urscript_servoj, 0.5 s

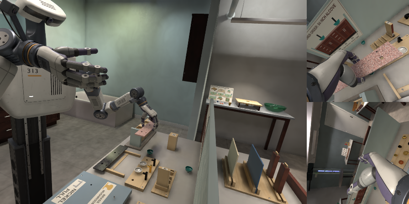R joints 53 18 -27 137 27 -89 146, 499 -17 566, 44 89 12, 83 -35 -43, 96, tips 15 -12 123, 21 106 124, 4 106 125, -13 107 122, -28 104 102. L joints -23 29 46 133 42 -89 6, 336 473 190, 0 0 -100, -96 -29 0, 53, tips 15 -14 125, 24 -81 126, 7 -81 126, -10 -43 56, -22 -42 51. Torso joints 803. Base. Camera 878 -285 579, -55 80 -24, 80 59 11
servoj([0.9310, 0.3067, -0.4768, 2.3972, 0.4795, -1.5557, 2.5409]) # right
rq_move(0) # right
set_thumb([0.015, -0.012, 0.123]) # right
set_index([0.021, 0.106, 0.124]) # right
set_middle([0.004, 0.106, 0.125]) # right
set_ring([-0.013, 0.107, 0.122]) # right
set_little([-0.028, 0.104, 0.102]) # right
servoj([-0.3957, 0.4992, 0.7965, 2.3217, 0.7324, -1.5562, 0.1047]) # left
rq_move(115) # left
set_thumb([0.015, -0.014, 0.125]) # left
set_index([0.024, -0.081, 0.126]) # left
set_middle([0.007, -0.081, 0.126]) # left
set_ring([-0.010, -0.043, 0.056]) # left
set_little([-0.022, -0.042, 0.051]) # left
set_torso([0.803])
set_base([0.000, 0.000, 0.0000])

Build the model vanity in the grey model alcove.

servoj([-0.5541, 0.4629, 1.1556, 2.1699, 0.9959, -1.5111, -0.1985]) # left
rq_move(154) # left
set_thumb([0.017, -0.040, 0.120]) # left
set_index([0.023, -0.068, 0.125]) # left
set_middle([0.006, -0.067, 0.122]) # left
set_ring([-0.010, -0.042, 0.056]) # left
set_little([-0.021, -0.042, 0.051]) # left
set_base([0.000, 0.000, -0.0001])
